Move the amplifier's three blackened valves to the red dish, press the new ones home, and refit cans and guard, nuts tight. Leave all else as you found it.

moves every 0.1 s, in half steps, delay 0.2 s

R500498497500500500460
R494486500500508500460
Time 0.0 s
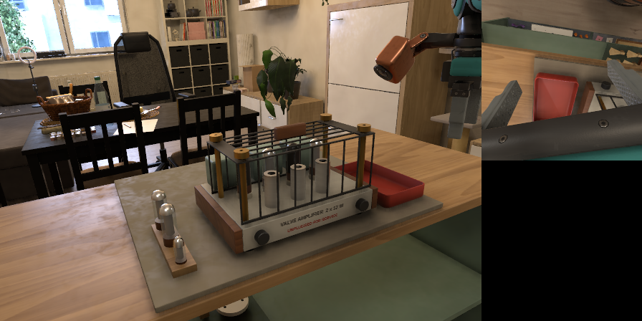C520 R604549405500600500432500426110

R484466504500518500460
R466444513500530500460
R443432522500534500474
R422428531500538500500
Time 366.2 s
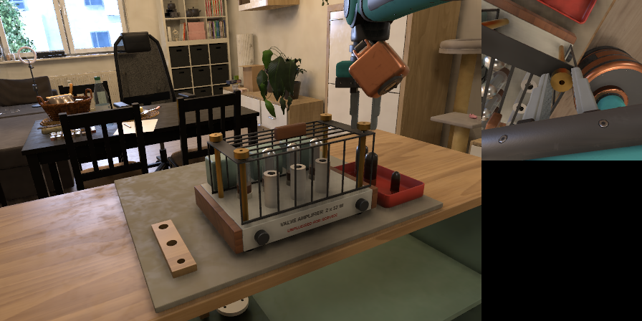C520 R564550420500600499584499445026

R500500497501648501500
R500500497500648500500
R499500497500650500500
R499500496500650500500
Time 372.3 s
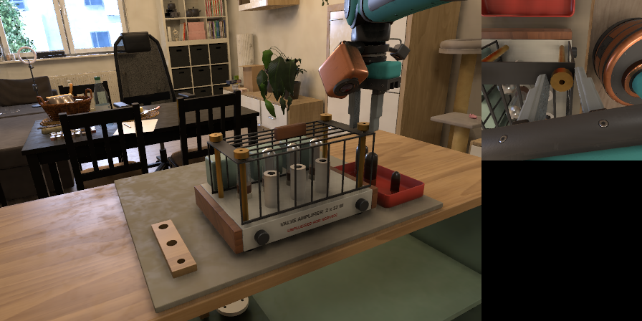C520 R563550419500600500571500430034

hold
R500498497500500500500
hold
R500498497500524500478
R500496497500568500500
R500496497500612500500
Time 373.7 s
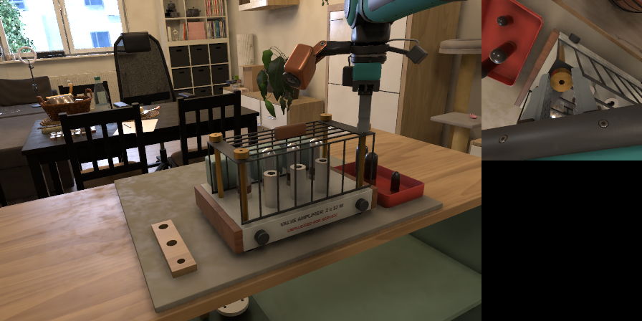C520 R563550420500600500446500416026

R500498497500650500500
R499498497500652500500
R499498496500652500500
R500498496500652500500
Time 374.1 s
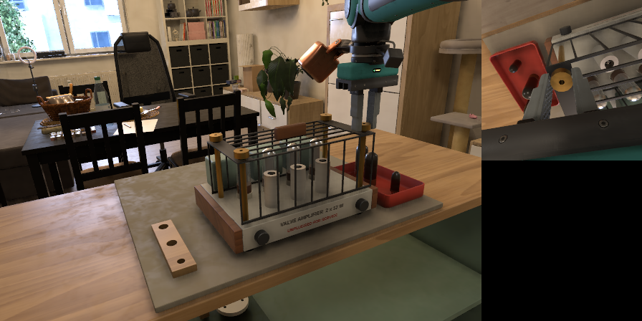C520 R563550420500600500401500483026

R499498496500650500500
R499498496500650500500
R501498497500650500500
R500498497500652500500
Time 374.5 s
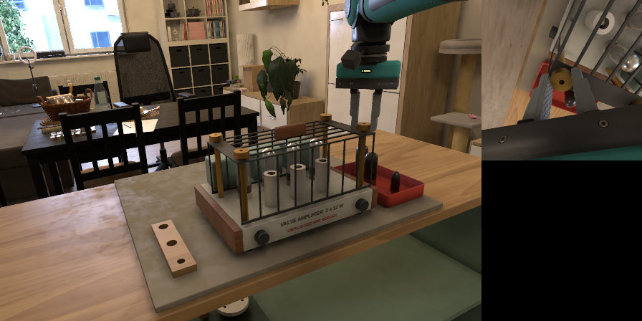C520 R563550420500600500421500562026

R499498497500652500500
R499498497500652500500
R498498498500650500500
R500498498500650500500
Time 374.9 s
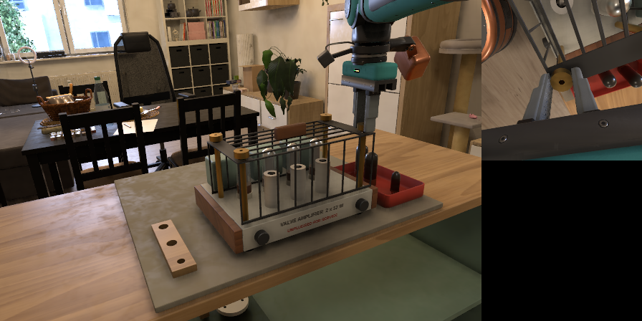C520 R563550420500600500493500600026

R500498498500652500500
R499498498500652500500
R500498497500652500500
R500498497500626500500
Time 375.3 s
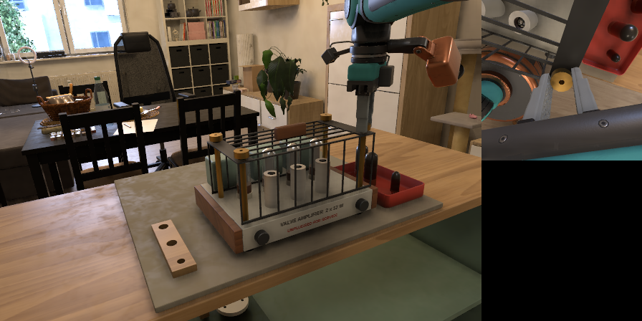C520 R563550419500600500570500572026

R499498497500582500500
hold
hold
hold
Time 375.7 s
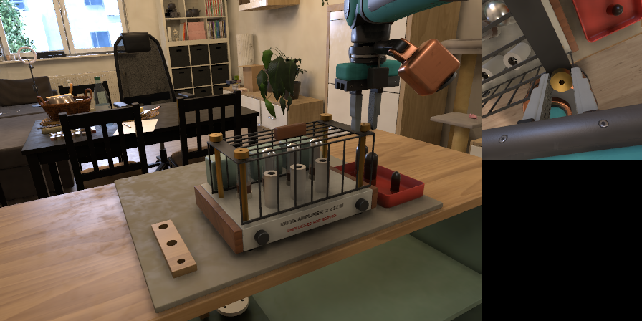C520 R563550419500600500599500516026

hold
R500498498500454500510
R500496498500406500508
R500496498500368500500
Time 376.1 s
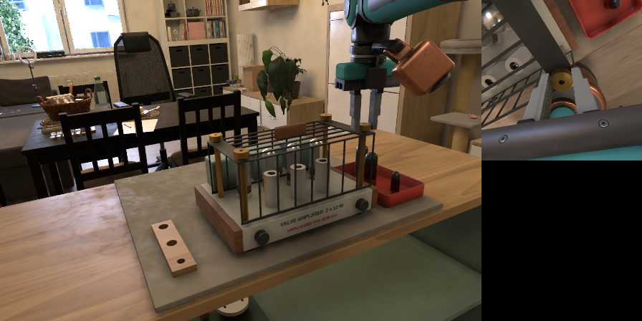C520 R563550419500600500599500513026

R501496496500354500500
R500496496500350500500
R500498497500348500500
R500498497502348499500
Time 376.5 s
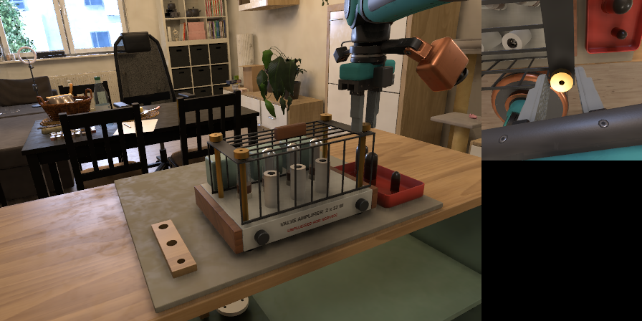C520 R563550420500600500569500573034

R499498498502350499500
R499496496502350500500
R500496496502350500500
R501496496500348500500
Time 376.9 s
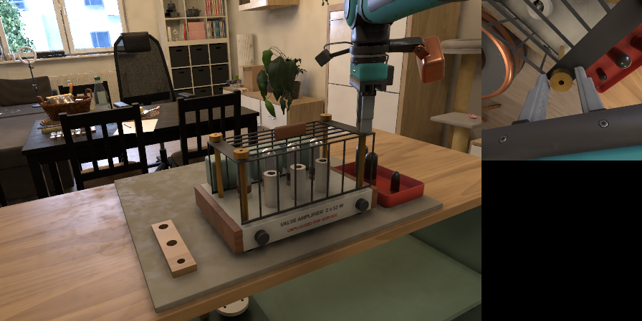C520 R563550420500600500492500600034

R502498496500348500500
R499498497502348501500
R500498497501350501500
R501496497501350502500
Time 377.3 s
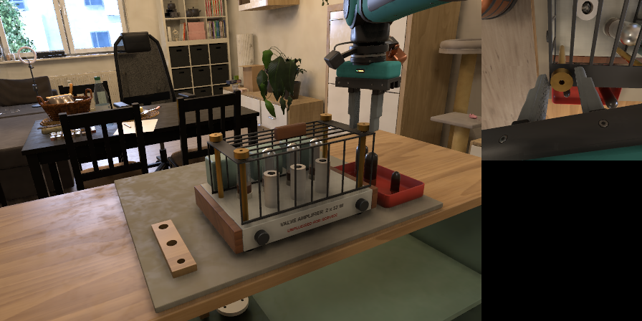C520 R563550419501600500421501561034

R501496497501350502500
R500498498500348500500
R500498498500348500500
R499498498500348500500
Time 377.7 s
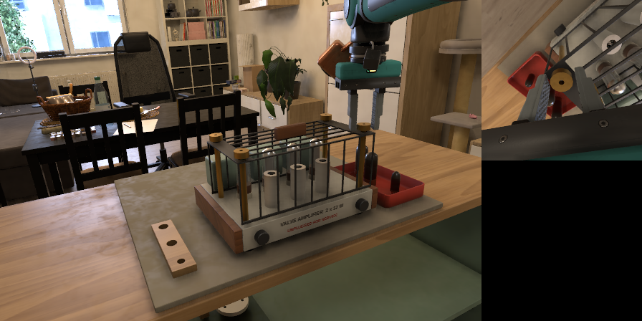C520 R563550419500600500402500482034

R500496496499350502500
R501496496499350502500
R500496497498350501500
R501498497500350500500
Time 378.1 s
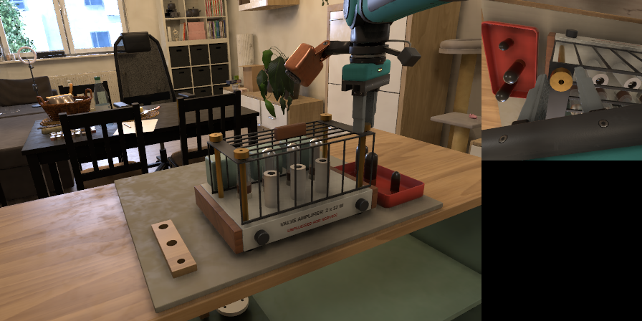C520 R563550419500600500448500415034

R500498498500348500500
R500498498500348500500
R500498498498356500500
R501498498498396499500
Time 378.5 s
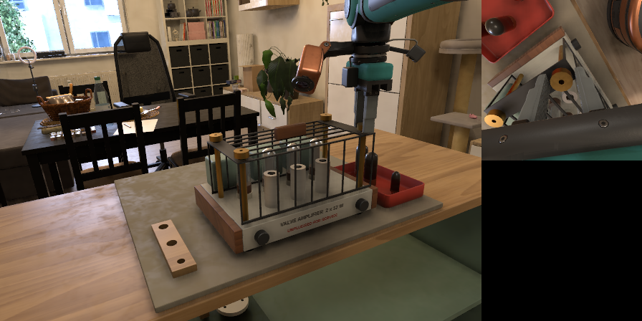C520 R563550419500600500528500404034

R499498497498442499500
R500496497
R500496497500494500500
hold
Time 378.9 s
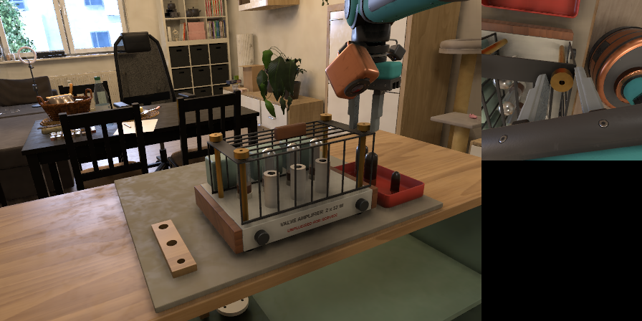C520 R563550420500600500574500433034

hold
hold
R500498497500546500478
R500498497502592499500
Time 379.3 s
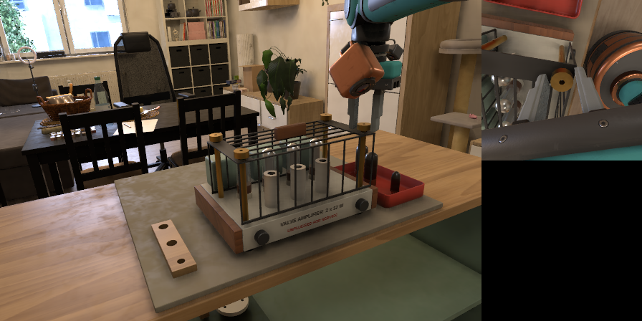C520 R563550420500600500575500434034

R500498497501632499500
R500498497500646500500
R499498497500650500500
R499498498500652500500
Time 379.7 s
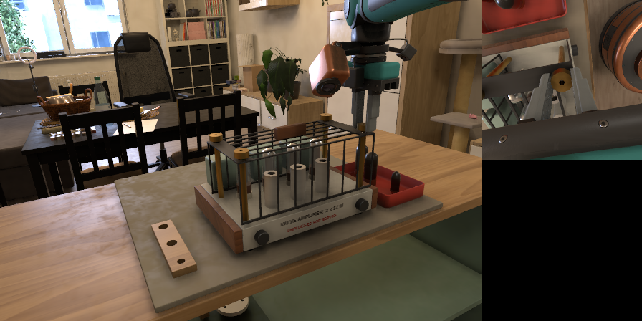C520 R564550420500600500527500404024

R498498498500652500500
R500498498500652500500
R499498498500650500500
R499498498500650500500
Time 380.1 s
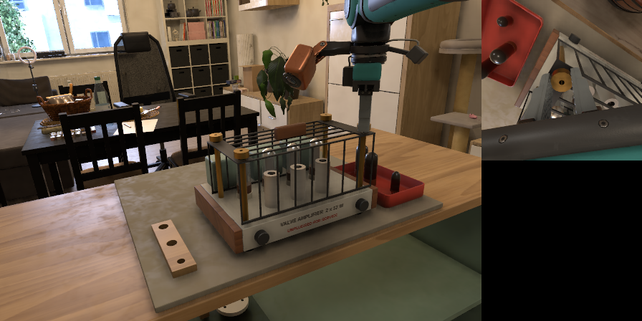C520 R564550419500600500446500416024

R500498497500650500500
R499498497500652500500
R499498497500652500500
R500498498500652500500
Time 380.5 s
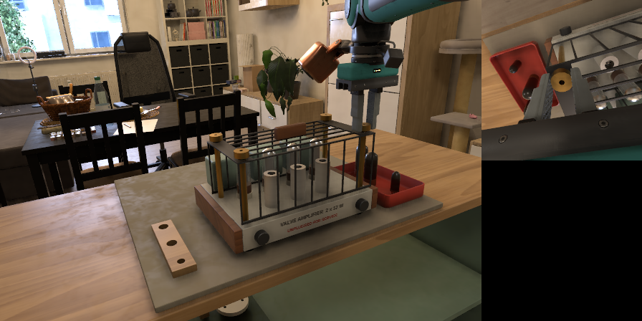C520 R563550419500600500401500483024

R500498498500650500500
R499498498500650500500
R499498498500650500500
R500498497500652500500
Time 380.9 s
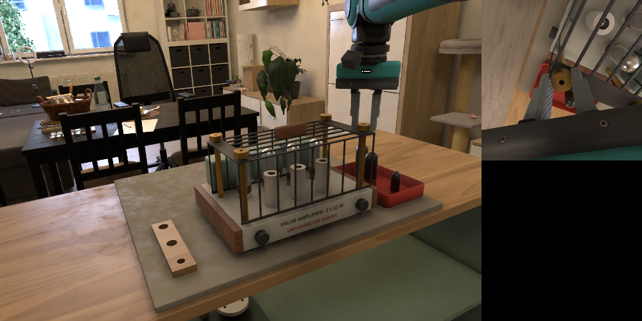C520 R563550419500600500421500562024

R500498497500652500500
R499498497500652500500
R501498498500652500500
R500498498498650500500
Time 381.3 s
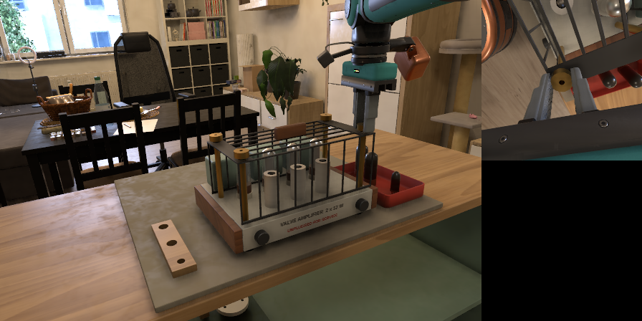C520 R563550420500600500493500600024

R500498498498650500500
R501498497500650500500
R501498497500652500500
R500498497500644500500
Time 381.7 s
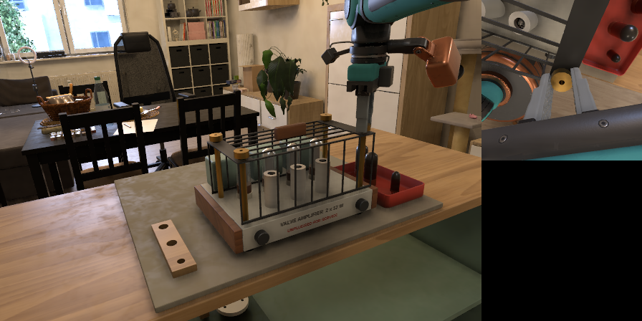C520 R563550420500600501569500572024

R499498497500606500500
hold
hold
hold
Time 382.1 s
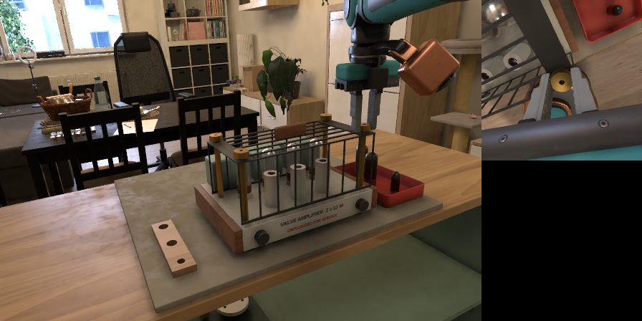C520 R563550420500600500599500516024

hold
hold
R501498496500454500510
R501498496500408500500
R501498496500368500500
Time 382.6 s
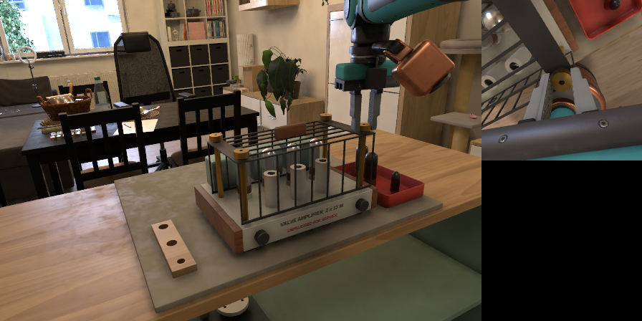C520 R563550420500600500599500513024

R501496498500354500500
R499496497500350500500
R500496497500350500500
R499498496500350500500
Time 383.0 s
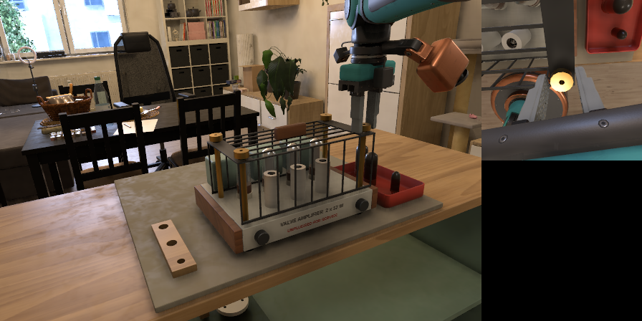C520 R563550420500600500569500573034

R500498496502350499500
R500498498502348500500
R500496498502348500500
R500496498500348500500
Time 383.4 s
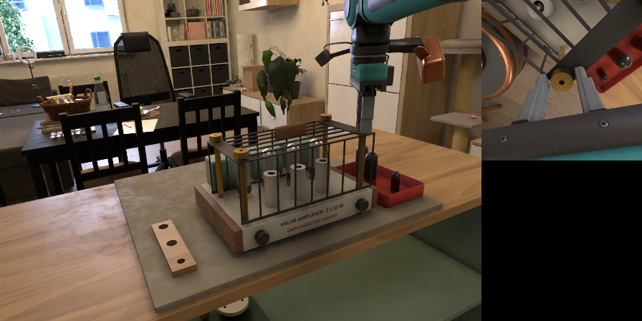C520 R563550419500600500492500600034

R502496496500350500500
R501498496502350501500
R500498497501350501500
R501498497501348502500
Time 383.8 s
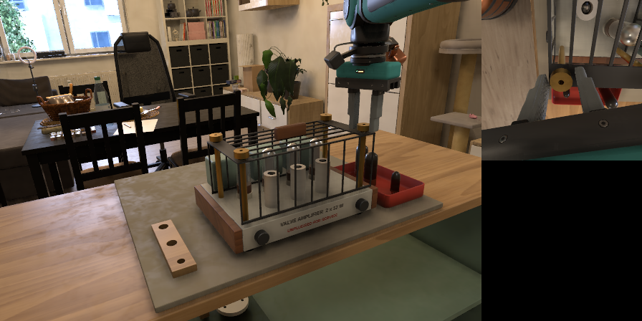C520 R563550420500600499421501561034

R501498497501348502500
R500496498500348500500
R500496496500350500500
R499496498500350500500
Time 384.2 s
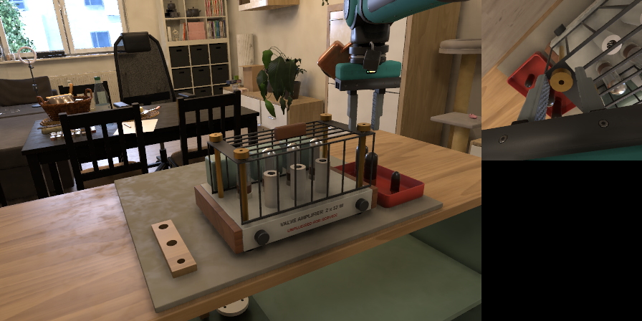C520 R563550420500600500402500482034

R500498496499350502500
R500498497499348502500
R500498497498348501500
R501498497500348500500
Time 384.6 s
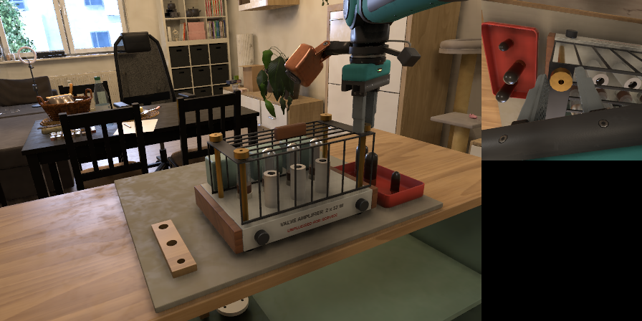C520 R563550419500600500447500415034

R501498498500350500500
R500496498500350500500
R500496498500358500500
R501496498498396499500
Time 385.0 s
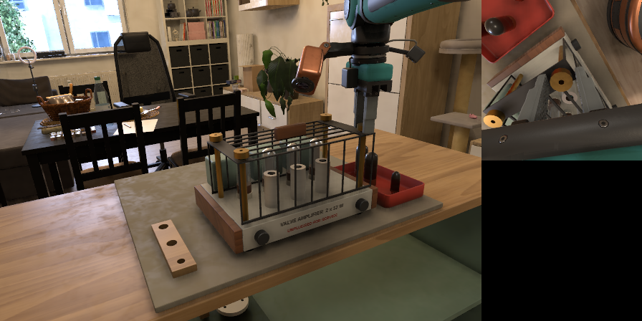C520 R563550419500600500528500404034

R499498497498440499500
R500498497
hold
hold
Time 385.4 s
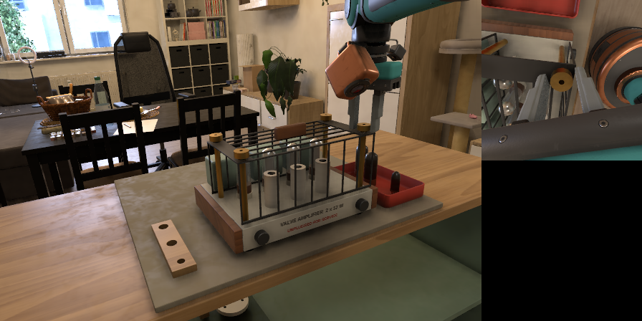C520 R563550420500600500574500433034

hold
R500498497500544500478
R500498497500586500500
R500498497500622500500
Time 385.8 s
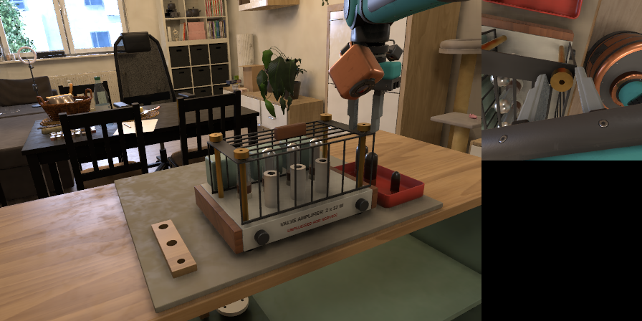C520 R563550419500600500575500434031

R500498497502636501500
R499498497502640501500
R501498498502640501500
R500498496502640500500
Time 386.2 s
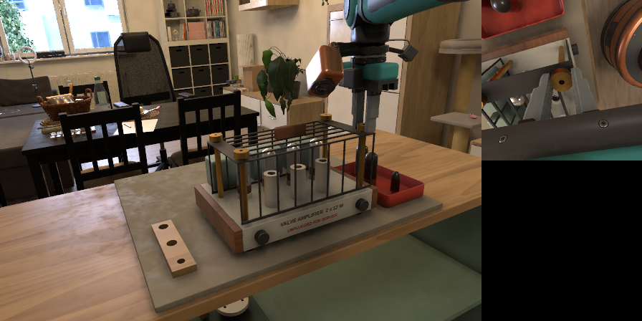C520 R563550419500600500521500402025

R500498496502640500500
R501498498502640499500
R501498497500640500500
R500498497500640500500
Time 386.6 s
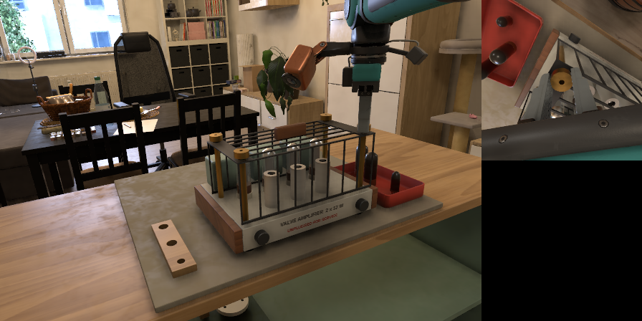C520 R563550420500600500447500415025

R500498497501640498500
R499498497501640498500
R499498496501640498500
R501498496500640498500
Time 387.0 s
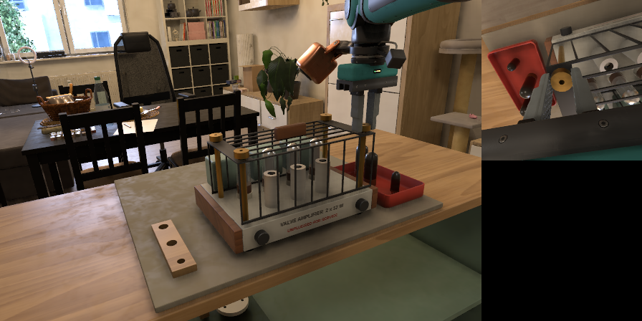C520 R563550420500600500403499477025

R500498496500640498500
R499498496500642500500
R501498497500642500500
R500498497499640498500
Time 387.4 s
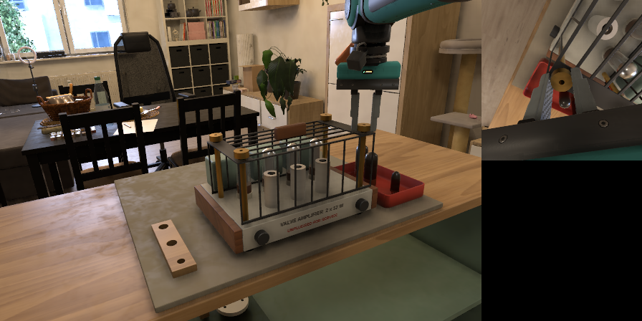C520 R563551420500600500414500552025

R500498497499640499500
R499498497498640499500
R499498497500640500500
R501498496500640500500
